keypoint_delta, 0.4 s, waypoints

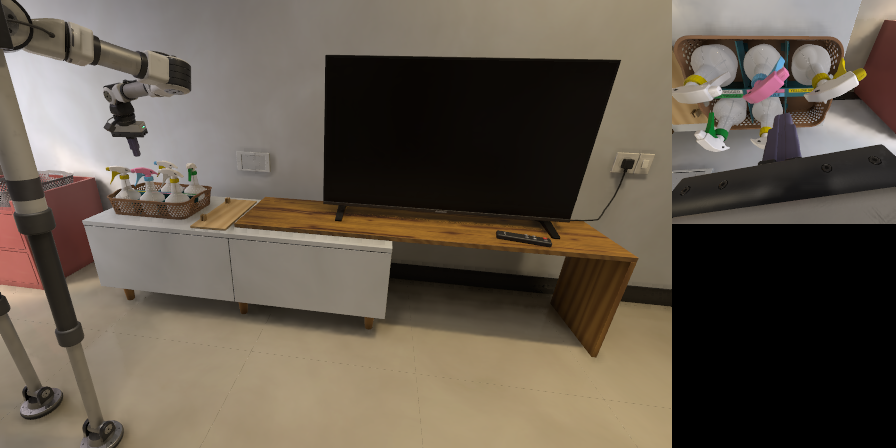R -776 249 1298, -3 97 26, -100 0 -9, 0. Base. Camera 905, 1 38 93, 100 -3 0

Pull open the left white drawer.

R500500500 B451574500
